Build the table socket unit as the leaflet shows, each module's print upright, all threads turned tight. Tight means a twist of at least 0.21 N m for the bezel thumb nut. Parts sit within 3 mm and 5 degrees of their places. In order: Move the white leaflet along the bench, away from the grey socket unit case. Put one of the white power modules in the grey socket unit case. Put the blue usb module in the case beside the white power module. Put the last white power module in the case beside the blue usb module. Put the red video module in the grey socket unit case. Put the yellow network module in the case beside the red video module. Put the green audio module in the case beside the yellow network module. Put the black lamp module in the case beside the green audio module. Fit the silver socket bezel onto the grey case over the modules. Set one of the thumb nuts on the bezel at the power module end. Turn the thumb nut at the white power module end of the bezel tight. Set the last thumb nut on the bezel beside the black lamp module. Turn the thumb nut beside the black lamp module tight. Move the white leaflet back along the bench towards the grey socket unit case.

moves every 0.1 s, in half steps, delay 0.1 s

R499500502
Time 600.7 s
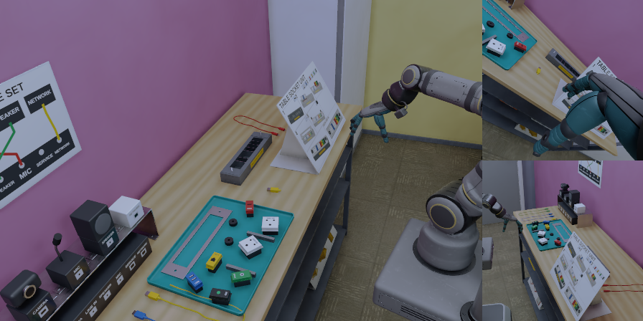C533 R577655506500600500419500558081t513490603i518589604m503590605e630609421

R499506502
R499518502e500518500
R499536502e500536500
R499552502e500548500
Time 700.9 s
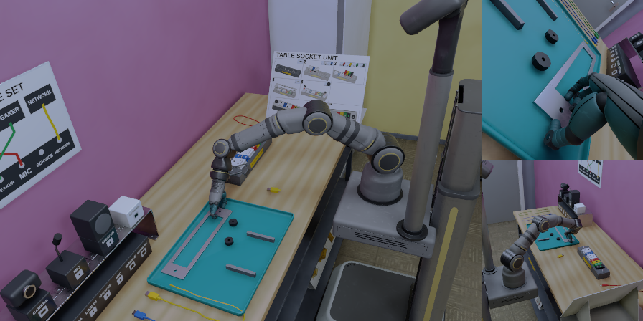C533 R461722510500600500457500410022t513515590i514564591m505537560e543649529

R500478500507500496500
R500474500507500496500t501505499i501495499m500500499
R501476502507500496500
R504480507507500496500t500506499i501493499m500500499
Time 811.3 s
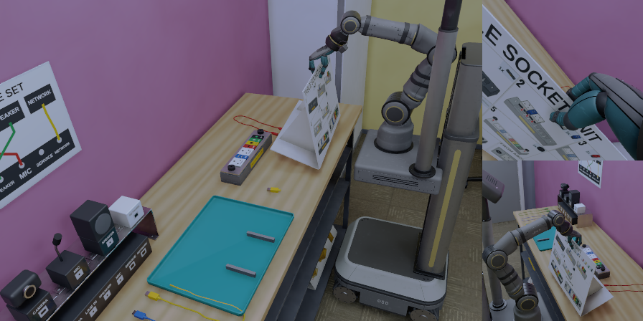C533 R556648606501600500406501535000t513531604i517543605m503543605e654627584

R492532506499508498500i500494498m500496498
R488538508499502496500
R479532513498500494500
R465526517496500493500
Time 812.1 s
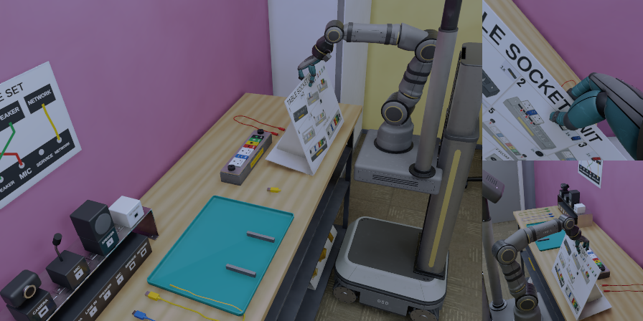C533 R546658611508600496409509540000t513531604i517543606m503543605e644623588

R460520518495500491500
R467520517496500493500
R473518515
R484512509499500498500
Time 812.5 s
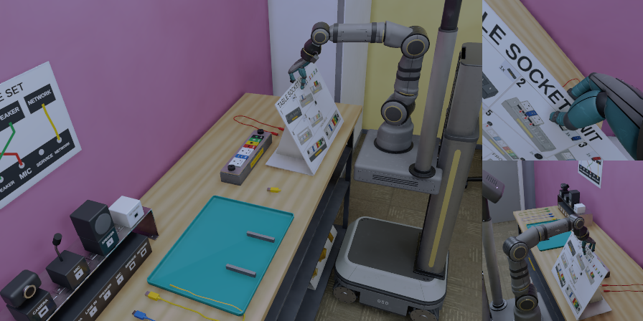C533 R540661614515599493410517540000t513531604i517543606m503543605e634621594

R493506504500500500500
hold
hold
Rt500508497i500495498m500498498
Rt500503499i500498499m500499499
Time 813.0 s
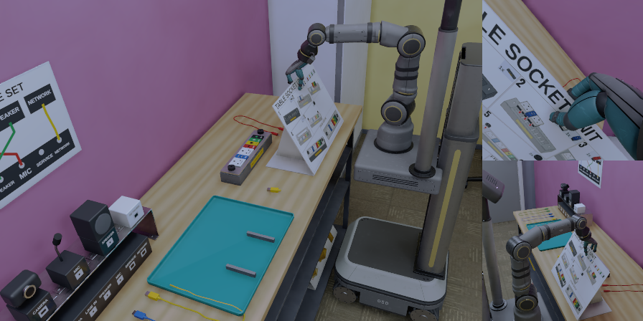C533 R538662615516598493410518540000t513531604i518543605m503543604e632620596

Rt500499500i500501500m500501500
R501502502i500502500m500501500
Rt500498500i500502500m500502500
Rt500497500i500502500m500502500
Rt500494500i500507500m500507500
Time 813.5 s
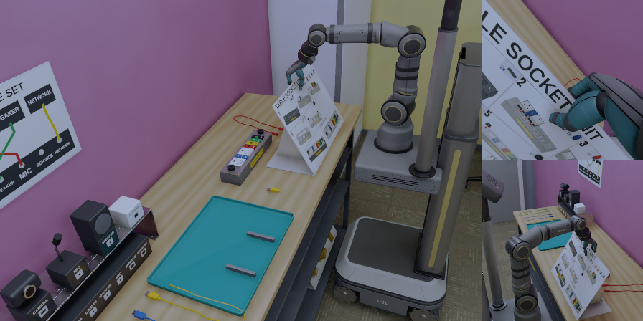C533 R538663615516599493410517540003t513529604i518545605m503545605e632620596

Rt500489500i500513500m500513500
Rt500489500i500514500m500514501
Rt500494500
hold
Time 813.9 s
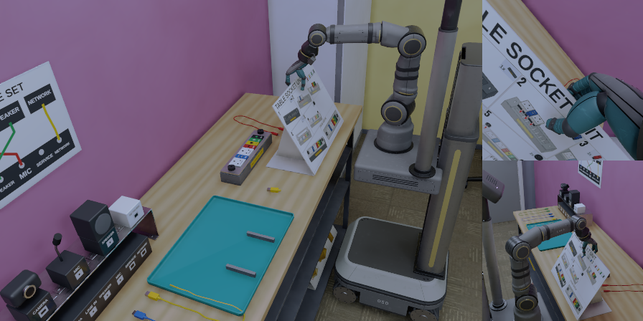C533 R538663615515599493410517540023t513520604i518556605m503556605e632620595

hold
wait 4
R498498501
R495490504
R491478505
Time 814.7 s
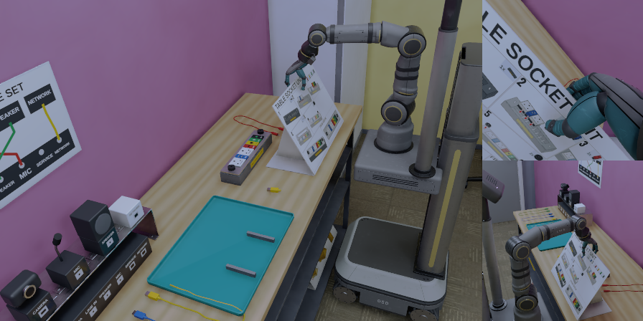C533 R538663615515599493410517540030t513518604i518561606m503561606e632620595

R484458509
R482438510
R487424509
R494424505
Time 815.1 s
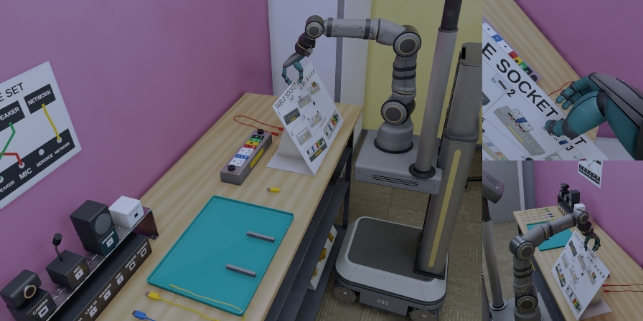C533 R535654616515599493410517540030t513518604i518561606m503561606e629620598

R498448501
R500476503
hold
hold
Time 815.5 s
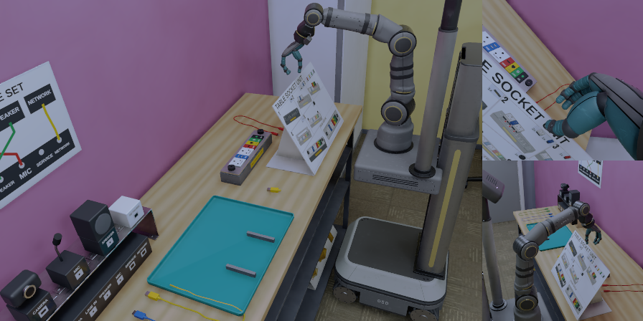C533 R535645616515599493410517540030t513518604i518561606m503561606e626620600

hold
R500470500t500498500i500502500m501503500
R507444499501498502500t500492500i500508500m501508500
R543436492503484510500t500487500i500513500m500513500
R581450484507472520500t500487500i500512500m500512500
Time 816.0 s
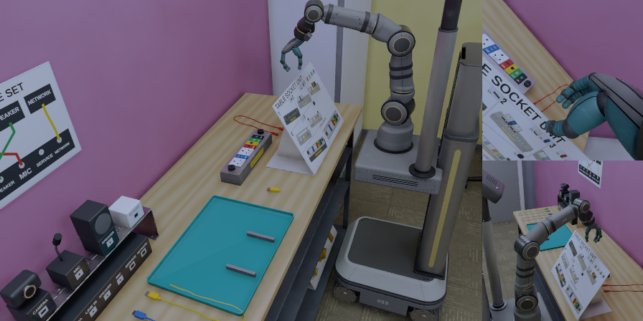C533 R535640616515599493410516539035t513516604i518563606m504564606e624620601

R597470481508468525500
R582488485505472522500
R547498494502482511500
hold
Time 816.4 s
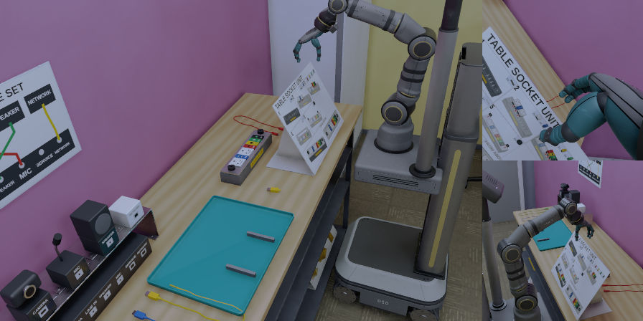C533 R549634613503600499403503525058t513504604i518575606m503575606e642622590

hold
hold
hold
hold
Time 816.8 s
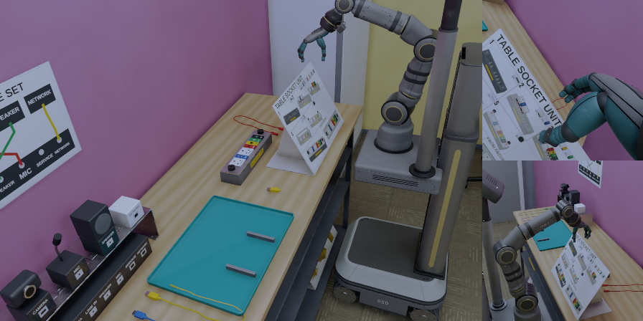C533 R552634613500600500402500519060t513503604i518575606m504575606e645623589

hold
hold
hold
hold
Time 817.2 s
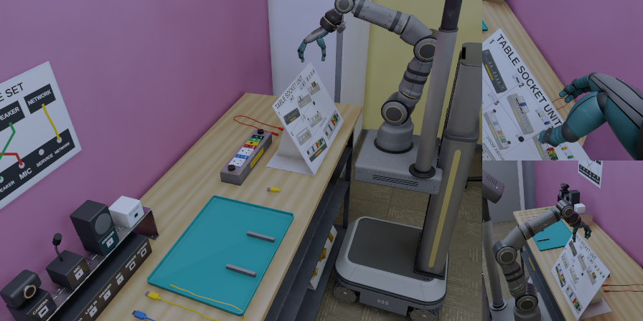C533 R552634613500600500402500519060t513503604i518575606m504575606e645623589

hold
hold
hold
hold
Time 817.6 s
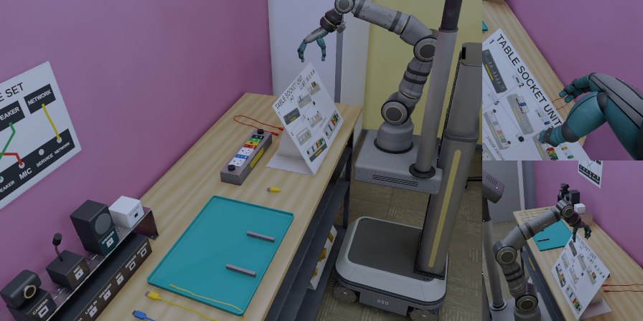C533 R552634613500600500402500519060t513503604i518575606m504575606e645623589

done
